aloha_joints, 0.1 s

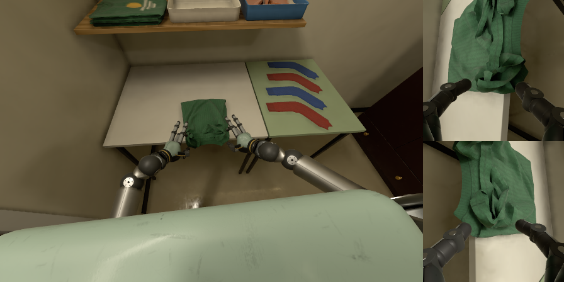R joints -4 50 -32 119 -13 -24 63, 508 -140 832, 69 50 -53, 61 1 80, 55, tips 0 -37 145, 23 103 129, 0 35 147, -23 103 129. L joints -15 11 -6 119 -36 -38 37, 500 75 830, 68 -50 -54, -61 1 -79, 55, tips 0 37 145, 23 -103 129, 0 -35 146, -23 -102 129. Torso joints 745. Base. Head -6 59. Camera 120 -8 1456, 51 -6 -86, -11 -99 0
[-0.269, 0.186, -0.112, 2.069, -0.621, -0.667, 0.647, 0.43, 0.000, 0.037, 0.145, 0.023, -0.103, 0.129, 0.000, -0.035, 0.146, -0.023, -0.102, 0.129, -0.062, 0.864, -0.558, 2.077, -0.227, -0.427, 1.102, 0.43, 0.000, -0.037, 0.145, 0.023, 0.103, 0.129, 0.000, 0.035, 0.147, -0.023, 0.103, 0.129, 0.745, 0.000, 0.000, 0.000, -0.110, 1.026]

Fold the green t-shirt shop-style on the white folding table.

[-0.235, 0.197, -0.101, 2.069, -0.671, -0.693, 0.709, 0.44, 0.000, 0.037, 0.145, 0.023, -0.103, 0.129, 0.000, -0.036, 0.146, -0.023, -0.102, 0.129, -0.034, 0.875, -0.546, 2.073, -0.277, -0.428, 1.157, 0.44, 0.000, -0.038, 0.145, 0.023, 0.103, 0.129, 0.000, 0.036, 0.147, -0.023, 0.102, 0.129, 0.745, 0.000, 0.000, 0.000, -0.110, 1.026]
